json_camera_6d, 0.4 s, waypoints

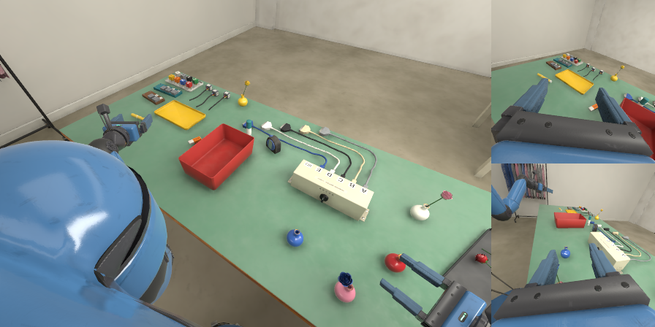R 317 229 487, -58 -44 68, 73 -66 19, 60. L -388 -157 815, 0 -56 83, 100 0 0, 92. Base. Head 36 47. Camera 740, 0 -68 -73
{"right": {"position": [0.317, 0.229, 0.487], "rotation": [-0.368, -0.608, -0.704, 0.726, -0.661, 0.191], "gripper": 0.060}, "left": {"position": [-0.388, -0.157, 0.815], "rotation": [0.003, -0.826, -0.564, 1.000, 0.000, 0.005], "gripper": 0.092}, "base": [0.000, 0.000, 0.000], "head": [0.627, 0.821]}

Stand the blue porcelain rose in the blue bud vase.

{"right": {"position": [0.315, 0.228, 0.488], "rotation": [-0.370, -0.608, -0.702, 0.725, -0.662, 0.190], "gripper": 0.060}, "left": {"position": [-0.390, -0.156, 0.817], "rotation": [0.001, -0.827, -0.563, 1.000, -0.001, 0.004], "gripper": 0.092}, "base": [0.001, -0.001, 0.004], "head": [0.625, 0.822]}
